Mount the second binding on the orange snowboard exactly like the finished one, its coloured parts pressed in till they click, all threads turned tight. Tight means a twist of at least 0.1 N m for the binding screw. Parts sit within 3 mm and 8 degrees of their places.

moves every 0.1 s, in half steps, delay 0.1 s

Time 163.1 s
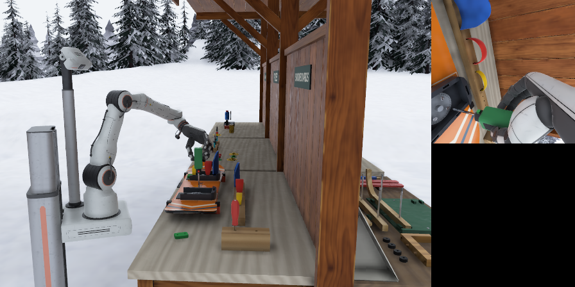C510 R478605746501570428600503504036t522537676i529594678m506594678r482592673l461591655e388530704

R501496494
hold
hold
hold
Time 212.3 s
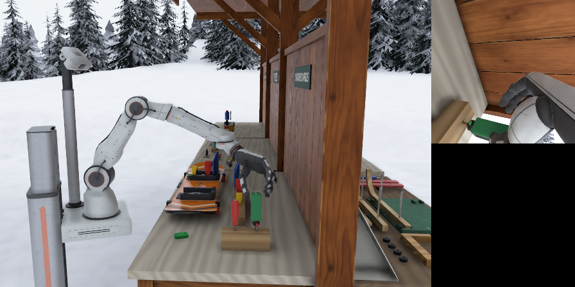C510 R541617634496566425600498493065t521517678i528619681m506589667r483595667l462603655e414535677

Rt501467497i494529496m502472439r503460437l509450442
Rm501490461r502481448l503471439
Rm501499484r501498475l501493462
Rm501500495l500502485
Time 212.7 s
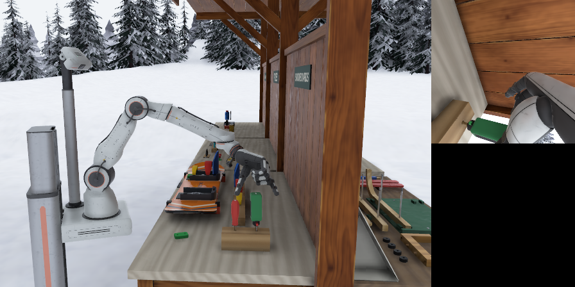C510 R541617634496566425600498493098t522485675i522648676m508562608r485556601l469554590e414535677

Rr501500497l500501495
Rm500500498r500500497
Rr500501495l501501498
Rl501500499
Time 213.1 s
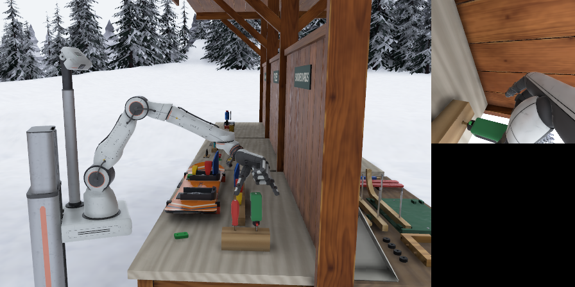C510 R541617634496566425600498493099t522484675i522648676m509562605r486556597l469555585e414535677

hold
Rr500501499
R496500499t499507501i499491501
R486508503504506499500t499513501i499486501
R473516506508514498500t500515501i500484501
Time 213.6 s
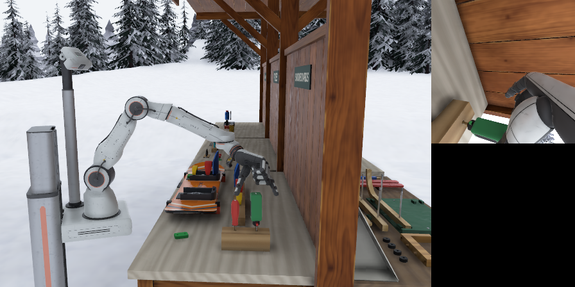C510 R540618634495567426600498492088t521491676i521639678m509562605r486557594l470555584e413535677

R457524511510522498500t500513500i500486500
R446526515512528498500t500512500i500486500
R438528517514532497500t500513500i500487500
R433524514516532497500t500513500i500487500
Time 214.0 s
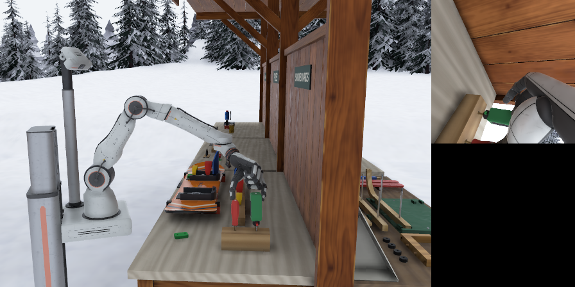C510 R531624637485573433597497475065t521506677i521623678m509562605r486557594l470555584e412534678

R429522515516532497500t500511500i500487500
R429520515516532497500t500510500i500495500
R427522513515532495500t500510500i500495500
R427522511513532495500t500501500i500497500
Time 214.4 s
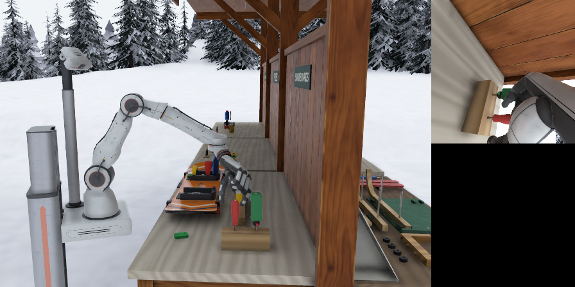C510 R515630641474581447588498453045t521520677i521610678m509562605r486557594l470555584e408532679

R424522510513534493500t501509499i501485499m500500497r500500497l500501498
R426524507513534493500t500502500i500499500m500500501r499500500l501500500
R426526505513532493500t500510499i500493499m500500499r500500499l500500499
R425526503512532491500t499499501i499506501m500500502r500500501l500499501
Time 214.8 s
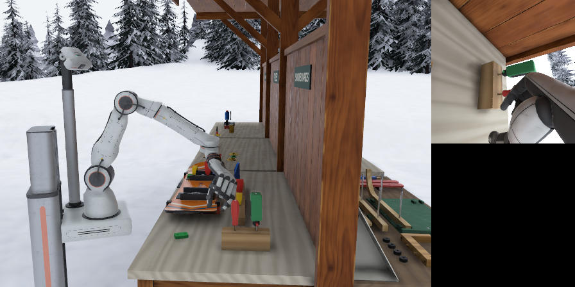C510 R499636644468587463574498433034t522527676i522603678m509562605r486557593l470556584e402529679

R425528501510532490500l500500501
R424532499510532490500r500500501
R426536497510532490500
R426538497510532490500
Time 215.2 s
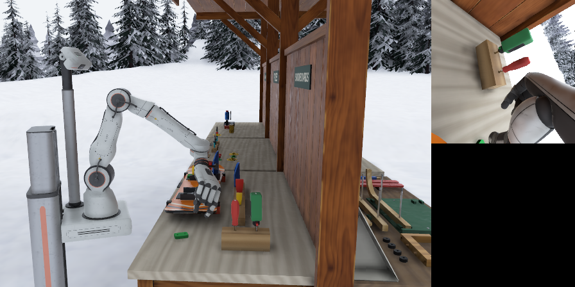C510 R483643646469593478556499417037t521526677i521607678m509562605r486557594l470555585e394526678

R431538494508530490500
R437536493506528489500
R450530494504522491500
R464520495503516495500
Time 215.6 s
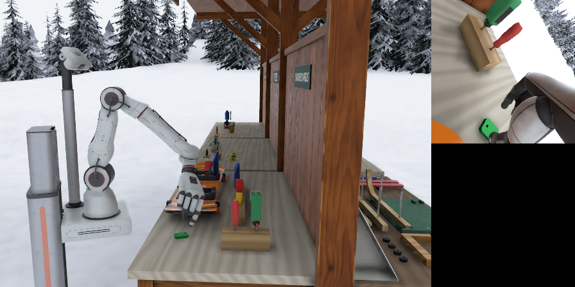C510 R468652645475596490535499406037t521526677i521607678m509562606r486557594l470556585e387524676

R483510497
R496502499500502500500
hold
hold
R495520497500502502500
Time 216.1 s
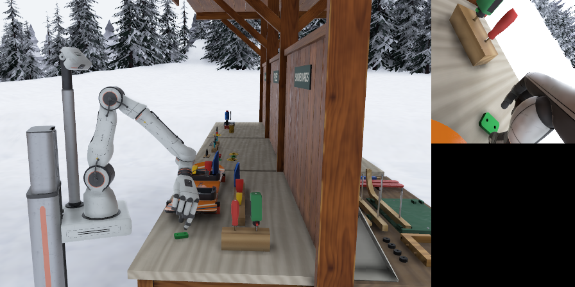C510 R466654645476597492532500405037t521526677i521607678m509562606r486557594l470556585e387524676

R491540494500506500500
R489548494
R489542496500502500500
R489536496
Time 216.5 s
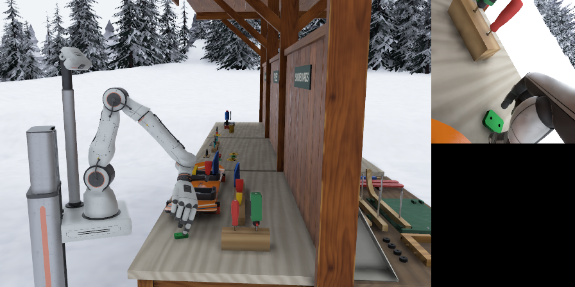C510 R464661644475597492529500404037t521526677i521607678m509562606r486557594l470556585e391526676

R491526498
R494512499
Rt501500500
Ri501501500
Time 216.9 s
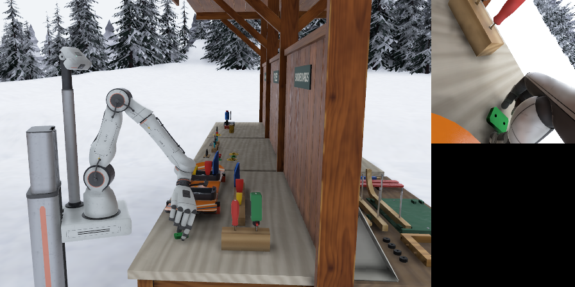C510 R463665643475597492529500404037t520526677i521607678m509562606r486557594l470556585e394526676

hold
Rt502500500
R493510497
R491510498t501504500i500498500
Rt501506500i500496500
Rt500506500
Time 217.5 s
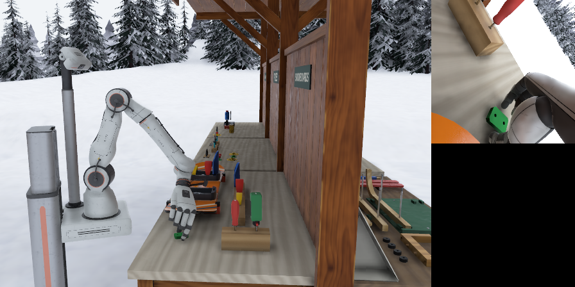C510 R463665643476597493529500404037t521526677i521607678m509562606r486557594l470556585e394526676

Rt500506500i500495500
Rt500506500
Rt501506500i500495500
Rt501506500
Rt501507500i500494500
hold
R493512497t501507500i500494500
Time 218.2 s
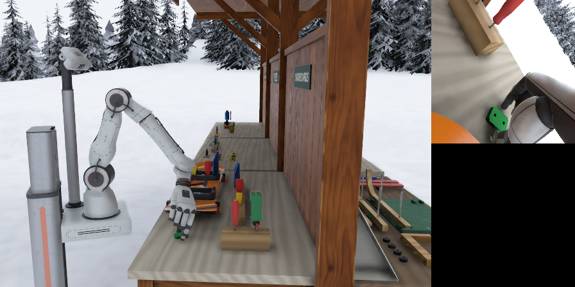C510 R463665643476597493529500404031t520530677i521604678m509562605r486557594l470556585e394526676

Rt501508499i501493499
hold
Rt502508499i501493500
hold
hold
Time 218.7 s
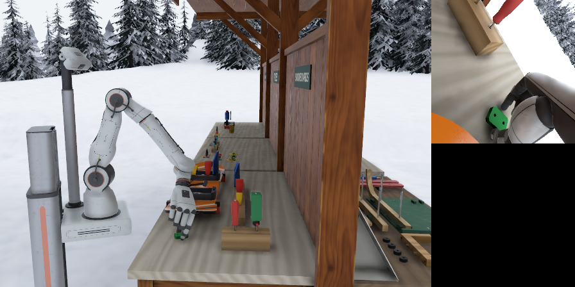C510 R463665643476597493529500404026t519534677i521602678m509562605r486557594l470556585e394526676

Rt501505500i500493500
Ri500492499
Rt501505500i500491499
R494512499t502506499i501491499
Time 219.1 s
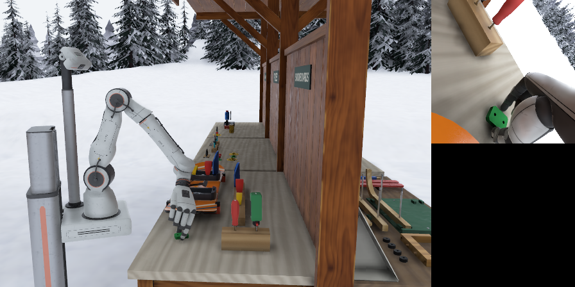C510 R463665643476597492529499404021t520538677i521598679m509562605r486557594l470556585e394526676

Rt502506500i501493500
Rt502507500i501493500
Rt503518495i503481495m500500498r500500498l501500498
Rt505536487i507464486m500499495r500500496l501500496
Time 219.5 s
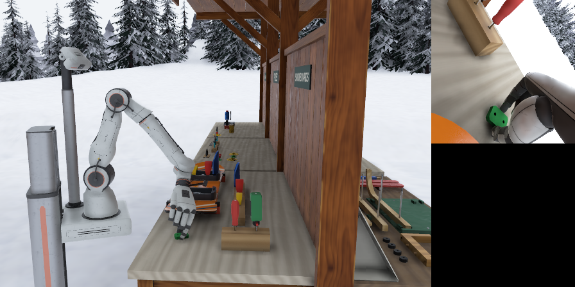C510 R463665643476597492529499404018t520539678i521596679m509562605r486557594l470556585e394526676

Rt507549478i510450477r500500496
R496508501i509451478m500500495r500500496l501501496
R496492503t506548479i508451478m500500495r500500496l501501496
R496470501r500500496
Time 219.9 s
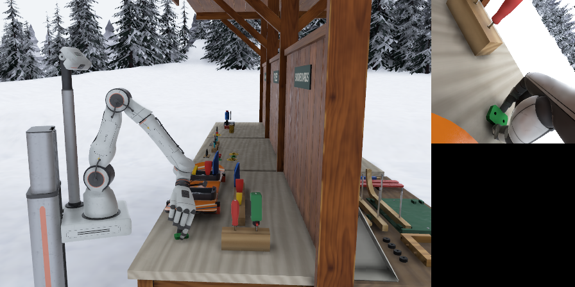C510 R462665643475597492529499404014t520543676i521595678m509561599r486557589l470556580e393526676

R496448501502496500500t506545481i509453480m500500496r500501496l500501497
R495436505502490500500t505538485i507459484m500500496r500501496l500501497
R492424522502480500500t504532489i506466488m500500496r499501496l500501497
R490416541502474502500t503527491i501471490m500500496r499501496l500501497
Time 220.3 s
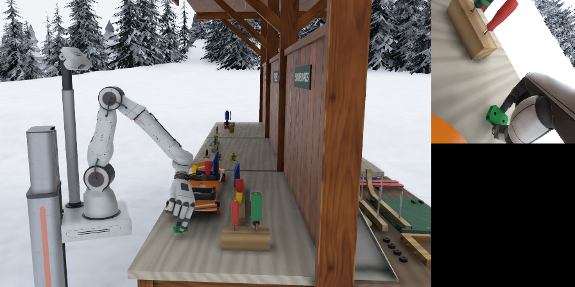C510 R462654644476597491534500406013t519543676i531594679m509561594r486558584l470558576e379523676

R489422564502472502500t509531489i494466487m500501496r499501496l500501497
R491436584502472502500t510537486i502462485
R491450596502472502500t509543483i507458483m500502498r500502498l500501499
R494460599502472502500t506547480i509454480m500502499
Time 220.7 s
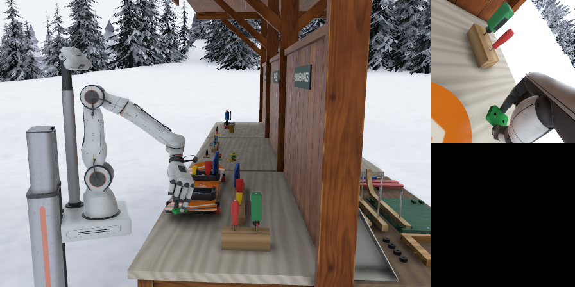C510 R459638659479597487553500415015t522541677i521593678m509562590r486558580l469559572e362523674

R495468603502470502500t505549478i509452478r500502499
R495476605504470501500r499502500
R496480607504472501500
R494484609504472501500
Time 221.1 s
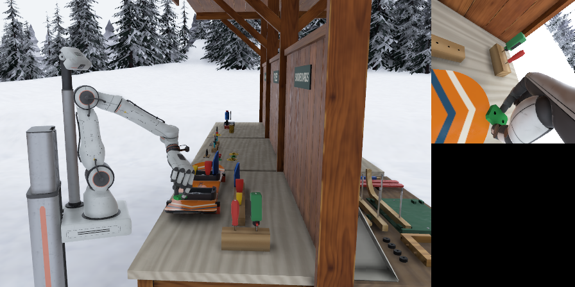C510 R459632678482597483569500427015t523542676i522594678m509564589r486560579l469559572e359523671

R494490609504470501500
R496494609502470502500
R496496609502470502500
R494502609504470501500
